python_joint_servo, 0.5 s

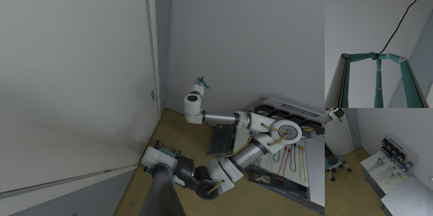R joints 119 31 -98 139 48 -96 17, 567 -11 1362, 91 0 -40, 0 100 0, 4, tips 0 -17 197, 2 3 198, -4 2 200. Torso joints 439. Base. Camera 29 19 1942, 38 18 -91, 41 -91 0
arm.servo_j([2.079, 0.545, -1.712, 2.420, 0.844, -1.681, 0.302])
arm.gripper.move(0.004)
arm.move_thumb(0.000, -0.017, 0.197)
arm.move_index(0.002, 0.003, 0.198)
arm.move_middle(-0.004, 0.002, 0.200)
torso.move(0.439)
base.move(0.000, 0.000, 0.000)

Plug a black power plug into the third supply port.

arm.servo_j([2.079, 0.559, -1.711, 2.429, 0.842, -1.677, 0.300])
arm.gripper.move(0.056)
arm.move_thumb(0.000, 0.014, 0.184)
arm.move_index(-0.037, -0.022, 0.171)
arm.move_middle(0.040, -0.023, 0.170)
base.move(-0.005, -0.018, 0.000)
